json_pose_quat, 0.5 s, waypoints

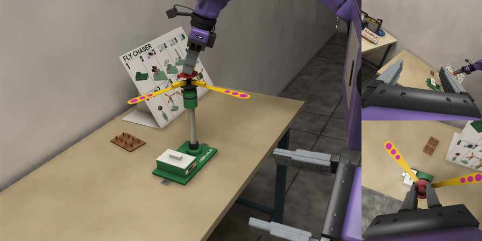R 545 -59 300, 34 9 -94, 26 -96 0, 25. L 251 484 349, 97 -22 -7, -17 -89 43, 94. Base. Camera 220 872 670, 32 -82 -48, -94 -32 -8
{"right": {"position": [0.545, -0.059, 0.300], "rotation": [0.025, -0.975, -0.130, -0.176], "gripper": 0.025}, "left": {"position": [0.251, 0.484, 0.349], "rotation": [0.225, 0.727, 0.082, 0.644], "gripper": 0.094}, "base": [0.000, 0.000, 0.000]}

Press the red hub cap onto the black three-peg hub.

{"right": {"position": [0.547, -0.058, 0.290], "rotation": [0.025, -0.975, -0.130, -0.178], "gripper": 0.000}}
